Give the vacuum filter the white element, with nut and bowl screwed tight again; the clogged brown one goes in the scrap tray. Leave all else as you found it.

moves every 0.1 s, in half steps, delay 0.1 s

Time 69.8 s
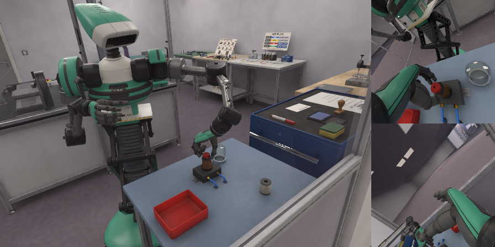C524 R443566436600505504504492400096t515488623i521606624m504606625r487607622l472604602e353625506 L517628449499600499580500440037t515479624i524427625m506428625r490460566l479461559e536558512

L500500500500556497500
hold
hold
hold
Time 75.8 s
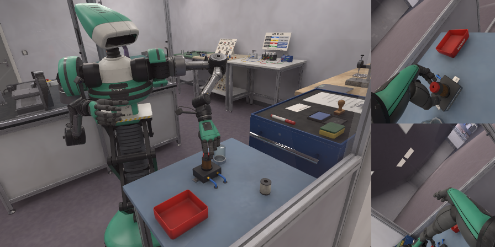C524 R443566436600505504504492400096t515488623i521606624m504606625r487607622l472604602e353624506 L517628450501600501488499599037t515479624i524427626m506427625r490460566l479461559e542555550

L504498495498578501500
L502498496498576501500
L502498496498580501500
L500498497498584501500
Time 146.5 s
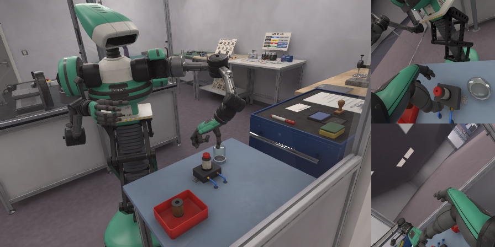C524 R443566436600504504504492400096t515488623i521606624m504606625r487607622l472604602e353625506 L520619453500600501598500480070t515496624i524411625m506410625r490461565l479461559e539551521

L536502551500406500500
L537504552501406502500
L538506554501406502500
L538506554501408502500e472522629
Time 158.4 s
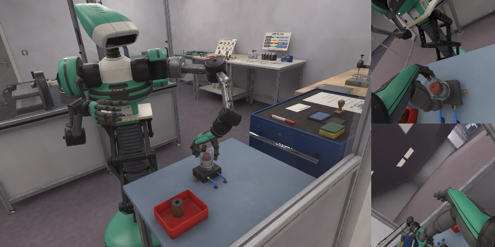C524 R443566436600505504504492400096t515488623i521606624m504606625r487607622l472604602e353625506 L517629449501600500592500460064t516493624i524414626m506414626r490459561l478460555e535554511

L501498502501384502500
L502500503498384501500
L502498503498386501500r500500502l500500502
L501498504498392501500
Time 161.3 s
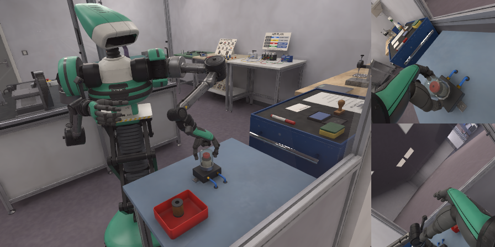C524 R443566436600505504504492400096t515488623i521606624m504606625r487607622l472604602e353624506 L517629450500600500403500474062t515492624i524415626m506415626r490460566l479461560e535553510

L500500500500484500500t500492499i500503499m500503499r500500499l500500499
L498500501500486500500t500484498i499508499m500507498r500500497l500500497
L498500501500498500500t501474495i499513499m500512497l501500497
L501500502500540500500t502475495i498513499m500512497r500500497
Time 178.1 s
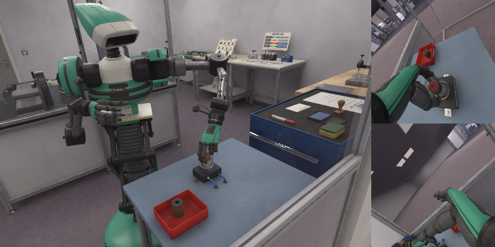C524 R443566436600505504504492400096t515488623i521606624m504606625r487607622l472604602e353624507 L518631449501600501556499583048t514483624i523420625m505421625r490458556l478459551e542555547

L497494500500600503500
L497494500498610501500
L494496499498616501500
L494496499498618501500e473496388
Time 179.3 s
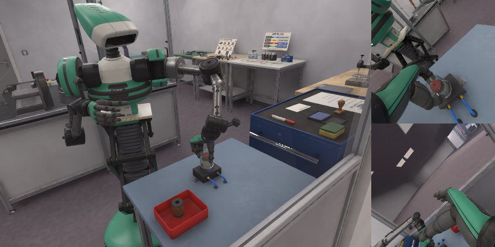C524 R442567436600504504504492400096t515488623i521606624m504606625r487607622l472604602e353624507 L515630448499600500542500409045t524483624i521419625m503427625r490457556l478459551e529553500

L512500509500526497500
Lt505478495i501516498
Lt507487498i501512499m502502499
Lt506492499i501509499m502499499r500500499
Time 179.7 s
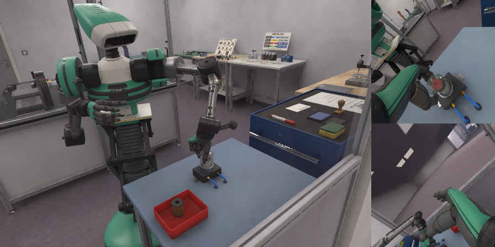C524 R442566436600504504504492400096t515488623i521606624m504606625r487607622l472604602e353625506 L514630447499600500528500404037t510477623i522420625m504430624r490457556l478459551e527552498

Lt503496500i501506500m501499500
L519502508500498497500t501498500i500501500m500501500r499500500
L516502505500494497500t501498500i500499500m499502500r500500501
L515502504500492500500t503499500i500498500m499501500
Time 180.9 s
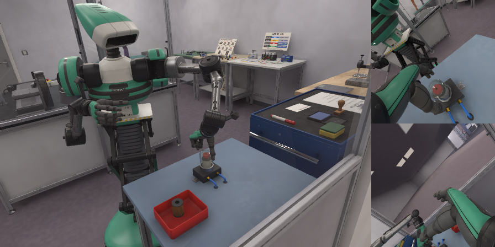C524 R443566436600505504504492400096t515488623i521606624m504606625r487607622l472604602e353625506 L517623449508599506550501414085t516503624i524401626m506404625r490459562l478461555e528551500

L482416529522452476500i500503500
L478420537521454479500i500503500r500500502l501500502
L477430540520460483500r500500502
L481450532514472489500
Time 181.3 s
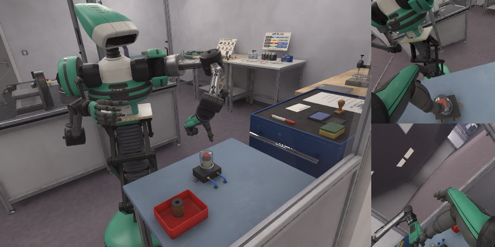C524 R443566436600504504504492400096t515488623i521606624m504606625r487607622l472604602e353624506 L513606455520595524576500435081t515501624i523405625m506406625r490459564l479461559e530544503

L489468521510482493500r500501501e505484514
L494484509505490496500
hold
hold
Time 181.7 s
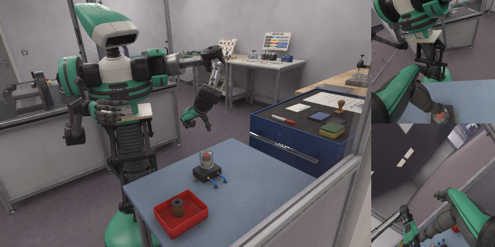C524 R443566436600504504504492400096t515488623i521606624m504606625r487607622l472604602e353624507 L511600459521593531583500444080t515501624i523406625m506406625r490460566l479461560e532541507

hold
hold
hold
hold
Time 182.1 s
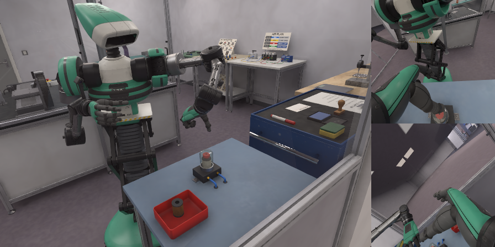C524 R443566436600505504504492400096t515488623i521606624m504606625r487607622l472604602e353624507 L511600459521593531583500444080t515501624i523406625m506406625r490460566l479461560e532541507

hold
hold
hold
hold
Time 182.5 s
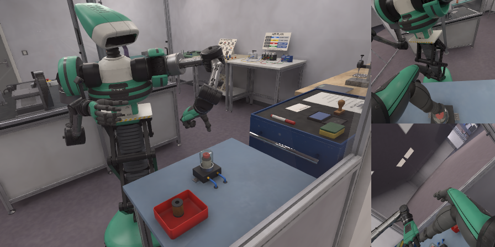C524 R443566436600505504504492400096t515488623i521606624m504606625r487607622l472604602e353624507 L511600459521593531583500444080t515501624i523406625m506406625r490460566l479461560e532541507

done
